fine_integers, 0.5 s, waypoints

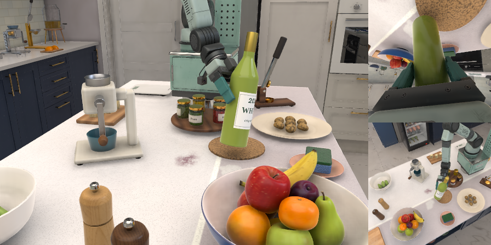R 476 204 170, 48 55 -68, -86 44 -26, 77. Camera 1406 313 434, -90 -26 -34, -28 96 -1
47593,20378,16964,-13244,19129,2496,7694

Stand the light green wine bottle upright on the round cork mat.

43618,19401,16215,-10798,21578,4292,6692
